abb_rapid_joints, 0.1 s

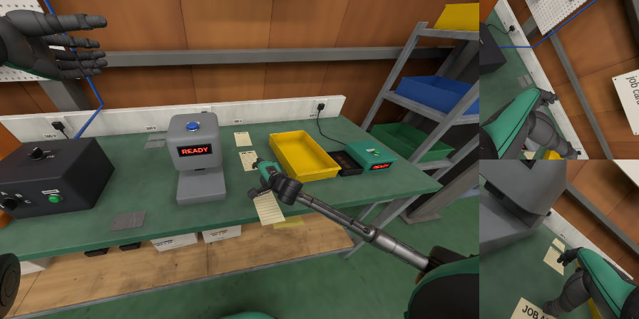R joints 20 44 -41 108 -6 -44 59, 550 -181 36, 45 3 -89, 89 8 45, 82, tips 15 -2 124, 24 95 126, 6 95 125, -10 40 66, -22 39 59. L joints 47 29 -2 127 41 -85 121, 519 174 504, 59 -81 0, -75 -55 38, 96, tips 15 12 123, 21 -106 124, 4 -106 125, -13 -107 122, -28 -104 102. Torso joints 328. Camera 106 -15 534, 74 -14 -65, -18 -98 1
T_ROB_R: MoveAbsJ [20.0,44.3,-41.1,107.6,-6.1,-43.8,58.7], vmax, fine, tool0;
T_ROB_R: g_MoveTo 82.1;
T_ROB_R: Set_thumb [15.3,-2.1,124.1];
T_ROB_R: Set_index [23.6,94.7,125.7];
T_ROB_R: Set_middle [6.0,95.5,125.3];
T_ROB_R: Set_ring [-10.1,39.9,66.4];
T_ROB_R: Set_little [-21.6,39.1,59.5];
T_ROB_L: MoveAbsJ [47.3,29.3,-2.0,126.8,40.9,-85.1,121.3], vmax, fine, tool0;
T_ROB_L: g_MoveTo 96.0;
T_ROB_L: Set_thumb [15.0,12.0,123.1];
T_ROB_L: Set_index [21.1,-105.6,124.2];
T_ROB_L: Set_middle [4.0,-106.2,125.3];
T_ROB_L: Set_ring [-12.6,-106.9,121.5];
T_ROB_L: Set_little [-28.1,-104.4,102.2];
Set_torso [328.3];

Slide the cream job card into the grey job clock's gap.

T_ROB_R: MoveAbsJ [19.0,45.9,-40.1,110.6,-5.6,-45.0,59.1], vmax, fine, tool0;
T_ROB_R: g_MoveTo 66.7;
T_ROB_R: Set_thumb [15.3,8.9,124.1];
T_ROB_R: Set_index [23.6,84.7,125.7];
T_ROB_R: Set_middle [6.0,84.4,125.3];
T_ROB_R: Set_ring [-10.1,39.9,65.9];
T_ROB_R: Set_little [-20.8,39.4,59.3];
